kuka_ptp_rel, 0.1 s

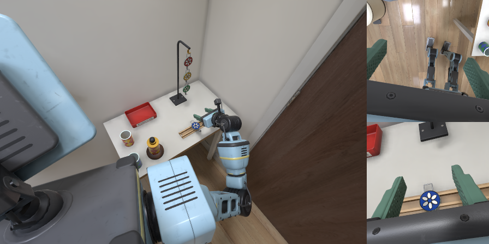R joints 19 39 38 114 -110 68 -25, 481 -506 134, 82 22 -53, 27 -96 0, 66. L joints 166 35 -100 75 -57 115 -137, 493 252 490, 0 0 -100, 0 -100 0, 110. Torso joints 360. Base. Camera 8 -223 808, 54 -21 -81, -33 -94 2

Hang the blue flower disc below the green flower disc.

R: PTP_REL {A1 -0.64, A2 1.55, A3 -1.30, A4 0.47, A5 -1.42, A6 2.12, A7 2.33}
